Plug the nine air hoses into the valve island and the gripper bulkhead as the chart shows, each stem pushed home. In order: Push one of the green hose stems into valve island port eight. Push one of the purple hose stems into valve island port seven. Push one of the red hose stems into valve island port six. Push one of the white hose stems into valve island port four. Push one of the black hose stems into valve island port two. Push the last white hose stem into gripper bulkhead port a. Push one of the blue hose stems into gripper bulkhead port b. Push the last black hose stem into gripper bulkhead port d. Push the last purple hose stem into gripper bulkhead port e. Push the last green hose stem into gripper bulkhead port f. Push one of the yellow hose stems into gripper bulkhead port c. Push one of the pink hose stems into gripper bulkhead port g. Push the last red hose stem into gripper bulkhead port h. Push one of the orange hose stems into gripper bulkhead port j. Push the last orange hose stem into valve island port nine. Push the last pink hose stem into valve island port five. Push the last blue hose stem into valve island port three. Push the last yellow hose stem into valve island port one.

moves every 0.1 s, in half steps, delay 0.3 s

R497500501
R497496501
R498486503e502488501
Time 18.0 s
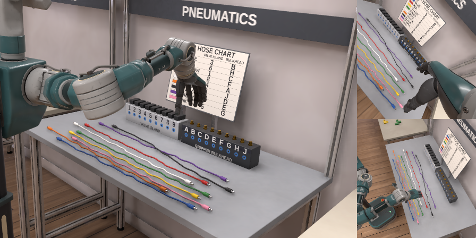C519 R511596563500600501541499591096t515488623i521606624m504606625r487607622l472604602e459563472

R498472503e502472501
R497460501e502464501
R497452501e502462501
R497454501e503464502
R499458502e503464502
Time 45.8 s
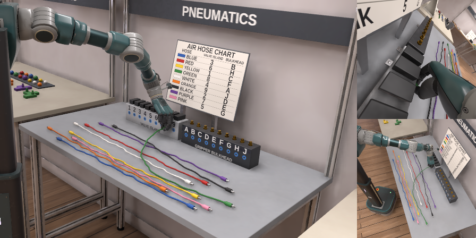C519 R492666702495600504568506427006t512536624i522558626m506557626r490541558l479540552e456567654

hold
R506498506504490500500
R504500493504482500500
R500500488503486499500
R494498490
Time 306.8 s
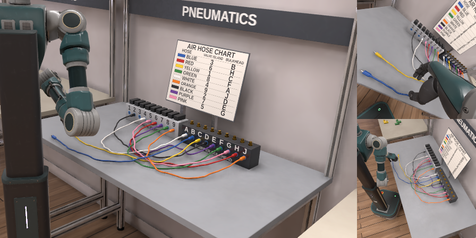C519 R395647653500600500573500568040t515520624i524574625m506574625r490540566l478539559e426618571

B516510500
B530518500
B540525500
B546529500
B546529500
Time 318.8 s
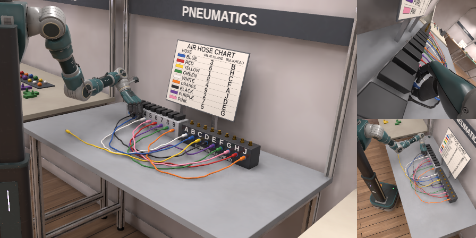C519 R454666733506600494573492432017t514531624i524562626m506563625r490541563l479540557e397618677

Rt501505500i500494500m500495500
hold
Rt500505500i500494500m500495500
Rt500500499i499499499m500495500
Ri499499499m500495500
Rt501509497i499494498m500497498
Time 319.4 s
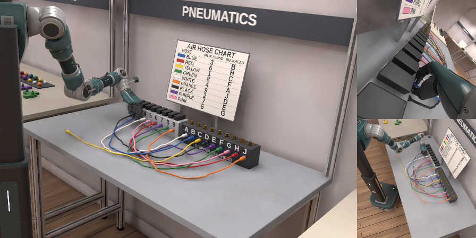C519 R454666733506600494573492432011t515533625i524559626m507559625r490540566l478540559e397618676

Rt503525492i498487496m499492495r500500498l501500498
Rt504532487i497484494m499489493r500500497
R498498499t504530488i497484494m499488494l501500497
R498498499500502500500m499487493r500500497
R502496505501504498500r500500497l500500498
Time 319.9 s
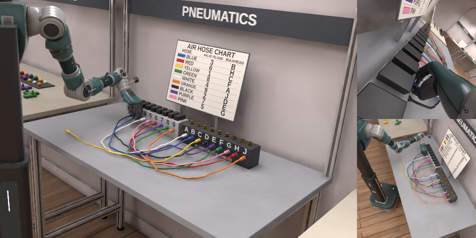C519 R454666733506600494573492432007t515535624i524558626m507556625r490540565l479540558e397618676

R504494514501506498500t504533485i495481492m498485492l500500498
R508492523503506499500t505536482i494479491m497483491r500500497l500500498
R513492530503508499500t506540479i494477490m496481490l500501498
R515492531503506499500r499501497l500501498
Rm497480489l500501498
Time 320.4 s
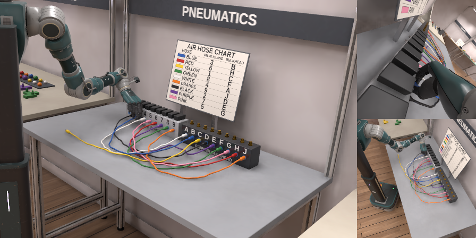C519 R454666733506600493570491429007t515535624i526557626m509556625r491540560l479540555e397617678

Ri496475489l500501498
Rm498478488r500501499
hold
R505494512504494497500
R504496500504486497500t509539479r500501499
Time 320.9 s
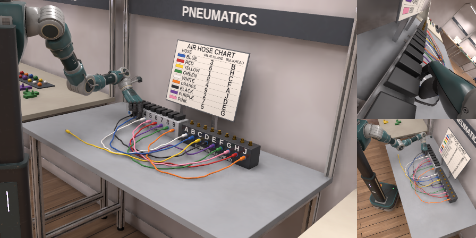C519 R455666735505600492567491426006t512537624i523558627m507558626r490541557l478541552e399613683

R501498494503484499500
R498498492503490499500
R495498493
hold
hold
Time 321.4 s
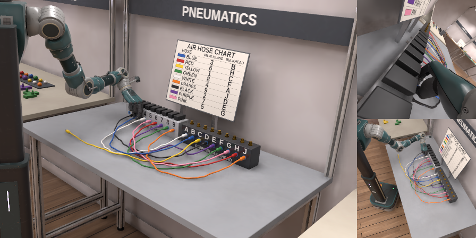C519 R455666735506600494572492431006t513536624i524558627m506557626r490542556l478541551e398616680

hold
hold
R499498497t506536482i495478490m499482490r500501500
Rt503516493i498495497m500496496r500499504l500499501
Rt502492499i501509499m501512499r500498508l501498506
R497496494t502484500i503511499m501517500r500499506l501498508
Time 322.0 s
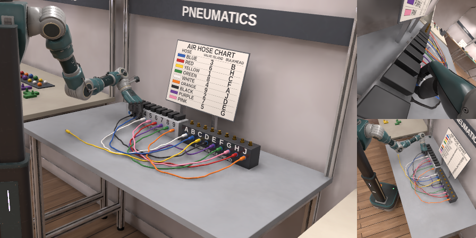C519 R455666734506600495573492432006t514536624i524558627m506557626r490542556l478541551e397618678

R494484490t501481501i501515499m500517501r500499503
R487470486500498500500t500488501m500508501r500500502
R477458476500496500500t500496500i501505500m500502500r500500502
R467450465500492500500r500500502
R454450451500484500500t500501500i500499500r500500502
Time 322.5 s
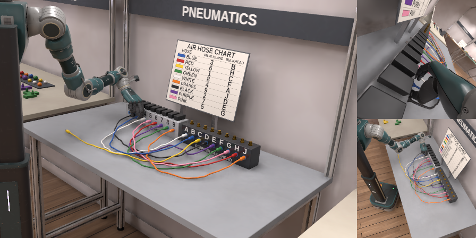C519 R454664733506600495573492432038t515520624i523572625m506574626r490541563l479539559e397618677

R441456442500476500500e480532425
R431470443499466502500
R424484451500458504500
R419498460500454504500
R415506464501452503500
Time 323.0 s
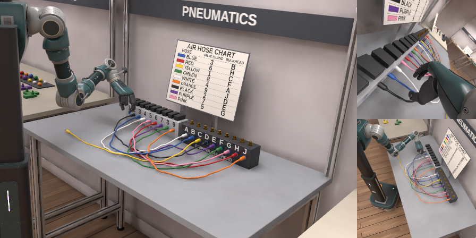C519 R443651722507600496582492444040t515519624i524574625m506574626r490541566l479539559e391625663

R414510466501452503500e482510410
R414510466501454503500e490504412
R417510465501454503500e511498415
R417508465500452504500e529492420
R417510465498452503500e526488425
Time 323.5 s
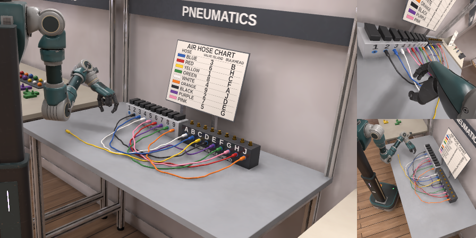C519 R421652712505600500599495484040t515520624i524574625m506574626r490541566l479539559e384630638

R417510465498452503500e514486430
R414510466500452504500e512484433
R416510467500452504500e536484447
R423512471500452504500e571482466
R432520474500452504500e590480486
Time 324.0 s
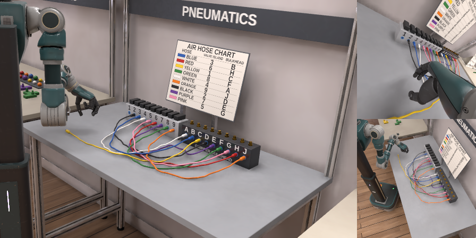C519 R398654703503600501596497529040t515520624i524574625m506574626r490541566l479539559e388628617

R453534478498464503500e577482497
R471546486499480502500e547486499
R487548495499488502500
R497542498499490502500
R500524500
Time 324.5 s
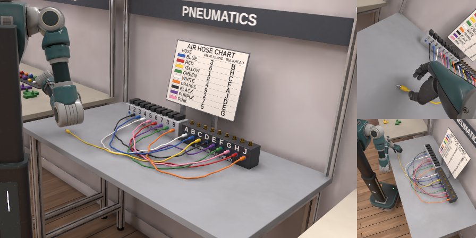C519 R381660696500600501577499563040t515520624i524574625m506574626r490541566l479539559e404623609

hold
hold
hold
hold
hold
R499500502
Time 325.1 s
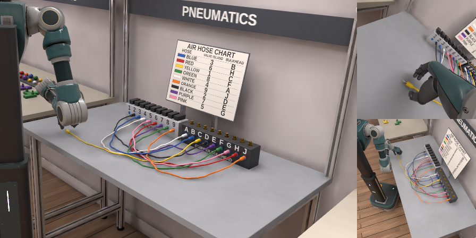C519 R380668695499600500574500568040t515520624i524574625m506574626r490541566l479539559e408622608

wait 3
R497510501501500498500t500505500i500496500m500494500
R498522503501498498500
R498526503t500505500i500496500m500494500
R497524501t500504500i500496500m500494500
R497518501t500504500i500496500m500494500
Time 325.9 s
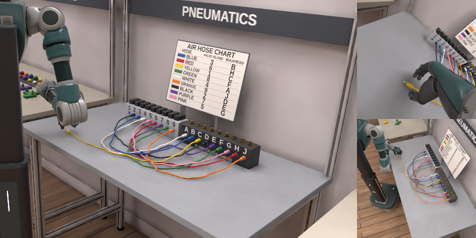C519 R380668696500600500574500568038t515521624i524573625m506573626r490541566l479539559e408622608

R498514499t500504500i500496500m500494500
R498508499t500504500i500496500m500494500
R498504499t500504500i500496500m500494500
Rt500505500i500496500m500494500
Rt500505500i500495500m500494500
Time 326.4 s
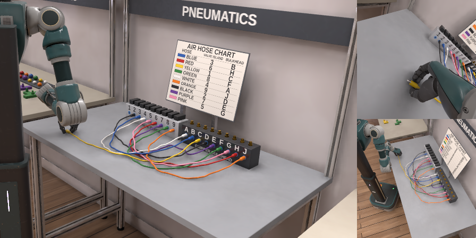C519 R380674696500600501573500568022t515527624i524566625m506563626r490541566l479539559e407622608

Rt500506499i500495500m500494499
Rt500502499i500495500m500499499
Ri500495500
Ri500495500
Ri500495500
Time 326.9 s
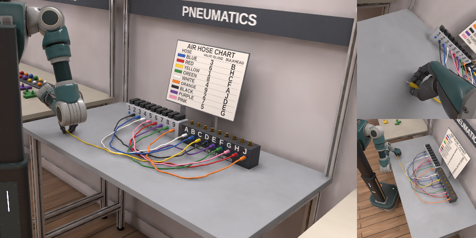C519 R379674696500600501573500568013t515529625i524559625m506555626r490541566l479539559e407622608

Rt500508499i499498499m500497499r500500499
Rt501515496i499496497m500494497r500500497l500500498
R497504498500500500500t502520494i498494496m499492496
Rt502518494r500500497l501500497
R500504500i498492498r500500497
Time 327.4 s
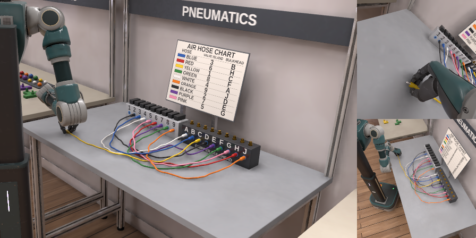C519 R380674697500600501573500568011t515529625i524554626m506555625r490541566l479539559e407622608

Rt502517495l501500498
Rm500492496r500500497l500500498
hold
Rr500500497l500500498
hold
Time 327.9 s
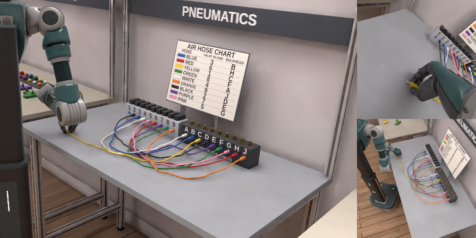C519 R379674696500600501573500568009t515531624i523555625m506555625r490540561l480539556e407622608

R498494499r499501498l500501498
R500484500
R505466503501504498500e508500507
R511452509501508498500r500501499l500501499
R521442516500514500500
R529442523500522500500
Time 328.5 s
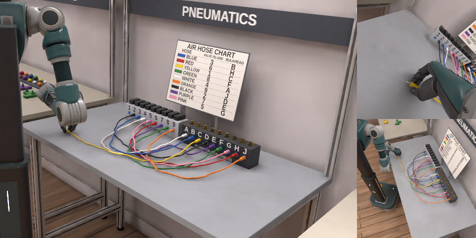C519 R380673697500600501573500568009t515531624i523555626m506555625r490541557l479540552e407622608

R536456527501534498500m499492497r500501499l500501499e494516547
R541472530500544496500e495518559
R543488533500548496500e474518554
R542498532500550496500e460518551
R542502531500552496500e459516553
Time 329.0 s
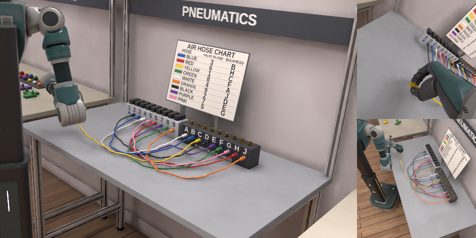C519 R386659701500600502584499554009t515531624i523555626m506555625r490542556l478541551e406625615

R544502532500552496500e462512556
R544502532500550496500e467508559
R543502533502550497500e457508561
R543502533502552497500e437506563
R544500532500552496500e426500571
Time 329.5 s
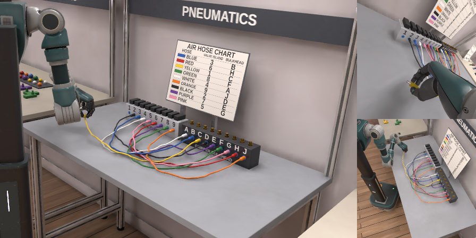C519 R399658710504600500600496509009t515531624i523555626m506555626r490542556l478542551e397629629

R544500532498550495500e432492577
R544502532498550495500e446484584
R546502533500552496500e458476591
R549502536499550497500e474470596
R550506542499534497500e494470588
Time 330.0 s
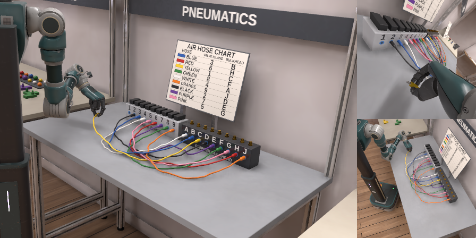C519 R411659719506600498592494462009t515532624i523555626m506555626r490542556l478542551e381629648

R552508550501516498500e515472575
R554512555501506498500i499492496m500491495
R556512556503504499500
R548510550503504499500
R536508538
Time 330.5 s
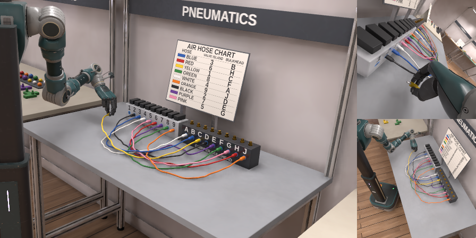C519 R425661731506600494573491432009t514532624i523555626m506555626r490542556l478542551e376622671

R518504521
R504498505
hold
hold
hold
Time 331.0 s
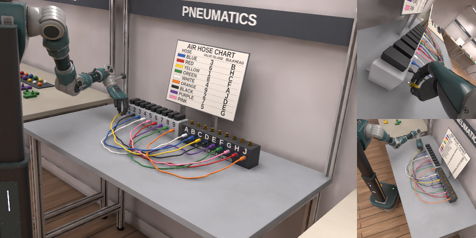C519 R436665743506600494571492430008t514531624i524554625m506555626r490542556l478542551e385615685

hold
R511502504500504500500
R519502511500508500500t504517495i498493498m499490495
R518500512
R511500509
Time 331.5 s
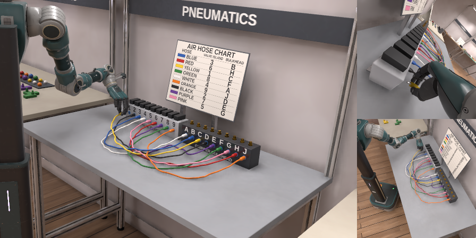C519 R436664743506600495571492430008t514531624i524554625m506555626r490542556l478542551e385615684

R507498504
R505496503
hold
R500498500
hold
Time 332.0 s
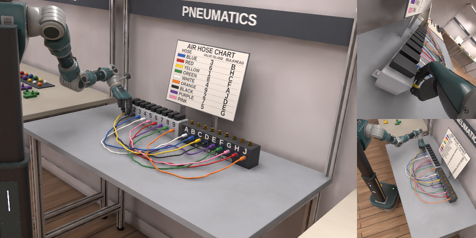C519 R440665746506600494569492428009t515531624i524555625m506555626r490542556l478542551e388611689

hold
hold
hold
R507498508504506497500t504520493i498491496m499489494
R511496517506510494500t505525491i497489495m499487493
R510496515506508494500m499486492
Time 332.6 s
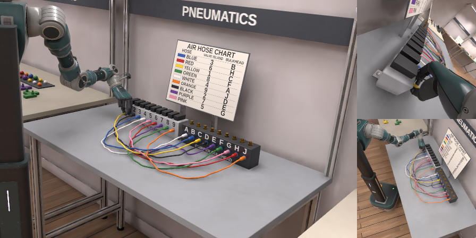C519 R440665747506600494569492428009t515531624i524554625m506555626r490542556l478542551e389610690

Rt507525490i497488495
hold
hold
hold
hold
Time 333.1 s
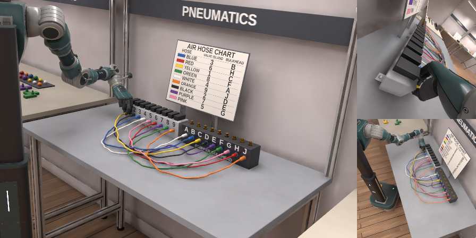C519 R441665748508600496565492424008t512532624i523554625m502555625r490542556l478542551e390608693

R503498499498494503500t504513497i499494498m503491496
R500498496497490505500t500500501i500499500m500499500
R491502491498486503500t500499500i500501500m499501500
R483504486499484502500t500499500i500502500m499502500
R484504487t500499499i500502499m499502499
R490500492t500498499i500502499m499504500
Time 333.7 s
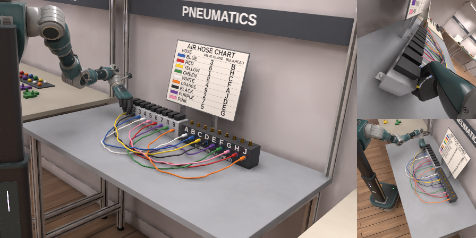C519 R442665748507600495568492427009t512531625i523555625m503555626r490542556l478542551e390608692

Ri499502499
Rt500501500
Rt500501500
hold
R498498495i500499500
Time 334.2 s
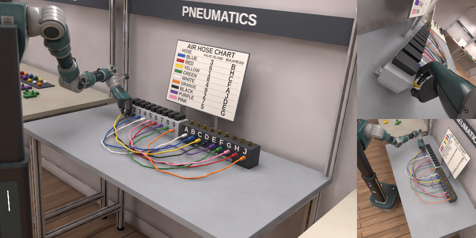C519 R440666747506600495573492432016t512529624i523560625m501560625r490542556l478542551e388612688

R497496494
hold
hold
hold
R499498497
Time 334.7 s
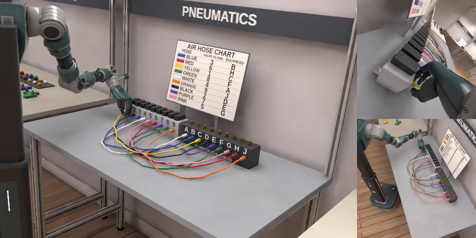C519 R439666746506600495573492432016t512530624i523560625m501560626r490542556l478542551e388612687

Rt503504501i501496501m506496500r500498510l501497509
hold
Rt502504501i501501500m504495500
Rt501505500m501494500
Rt501508498i499493498m500496498
Rt502522492i498485496m499490494r500500498l500500498
Rt503525490i497484495m499488493r500500497l501500497
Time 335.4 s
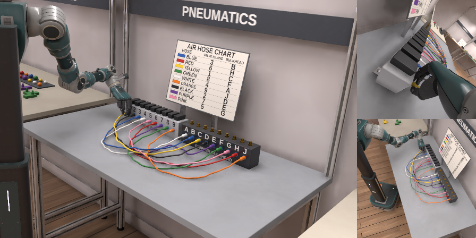C519 R439666746506600495573492432011t515533625i524560626m506557626r490540566l479539559e388612687

Rt503528488i497483494m499486493
Rt504531486i496481493m499485492r500500497l501501497
R500498500t504533485i495480492m498483491r500500497
R502498505500502500500t505537481i494478490m496481489l500500498
R506496515500506500500t506540478i495475488m496479488r500500497l500500498
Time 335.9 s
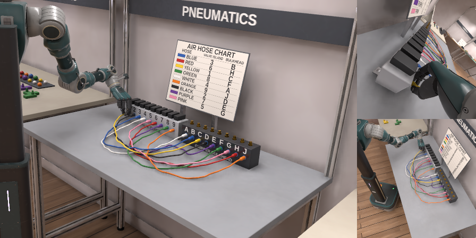C519 R439666746506600495573492432007t515535624i525557626m508556626r490540563l479539557e388612687

R508496518500508500500t507537481i499477490m499481489l500500498
R513494526503508499500t507540479i497475489m498479488r500501497l500501498
R514494528504506497500l500501498
R512494527
Ri494475488m498478487r499501499l500501499
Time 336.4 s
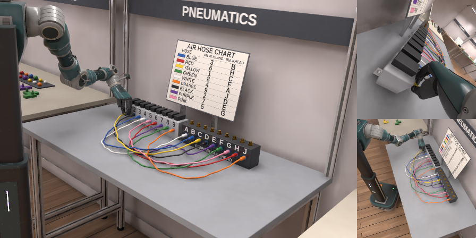C519 R440665747505600493569491428006t513536624i526557627m507556626r490540559l479540553e389609691

R508496518
hold
R508498511505494498500r500501499
R503500499505486498500
R499500493503484499500
R494502490
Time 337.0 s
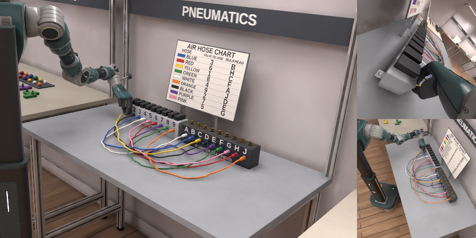C519 R440665748505600493567491427006t512537624i524558627m506556626r490542557l478541551e391606694

R492502489
hold
R493500492
hold
hold
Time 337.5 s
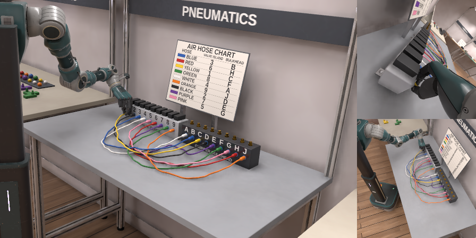C519 R440665747506600495573492432006t514536624i524557627m506555626r490543556l478542551e388611689

R496500495t506536482i495478490m498482489r500500501
R497500496t503516493i498494496m500498495r500499502l500500502
Rt501490500i501513499m500514500r500498505l501497505
R495498493t500480500i501521500m499520500r500498508l501498505
R491484488t500477501i501520499m499521501r500499507l500499503
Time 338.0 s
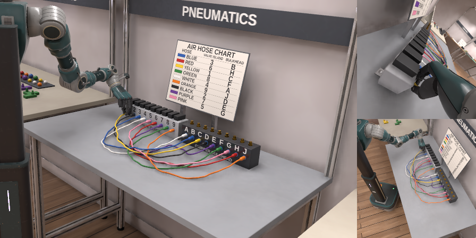C519 R440665747506600495573492432006t514536624i525557627m508556626r490542557l478542551e388612688

R486470483t500486500i499510499m499511500l500500502
R478456474t500496500i498504499r500500502l500500502
R464448462i499500500
R450446447t500501500m500499500l500500502
R439448436i500499500e442526452
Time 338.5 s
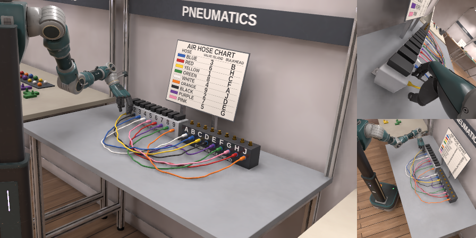C519 R438661745506600495573492432049t515515624i525579625m506578626r490540565l478539557e387613686

R431448427500500500500e411516455
R427448421e394504457
R433454426l501500500e405496461
R446464440e428494469
R471480466e461496483
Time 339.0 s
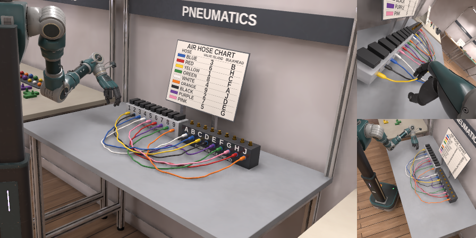C519 R423647729506600496573493432047t515516624i524578625m506578626r490540566l478539559e372620674

R491494488
hold
hold
hold
hold
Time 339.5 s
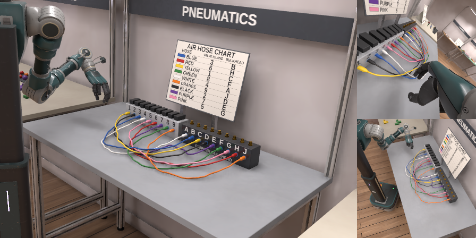C519 R414641719506600495573492432047t515516624i524578625m506578626r490540566l479539559e356619667

R497500498
hold
hold
R498498499
hold
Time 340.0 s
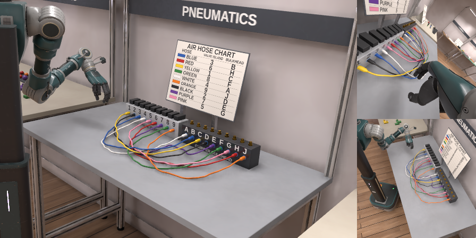C519 R414641719506600495573492432047t515516624i524578625m506578626r490540566l479539559e356619667

hold
hold
hold
hold
hold
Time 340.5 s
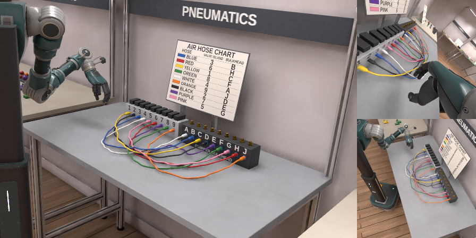C519 R414641719506600495573492432047t515516624i524578625m506578626r490540566l479539559e356619667

hold
hold
hold
hold
hold
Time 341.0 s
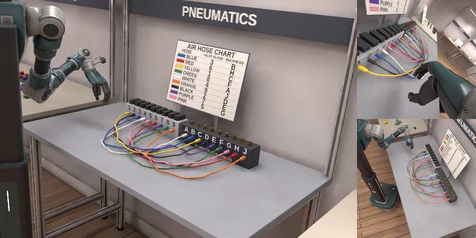C519 R414641719506600495573492432047t515516624i524578625m506578626r490540566l479539559e356619667

done
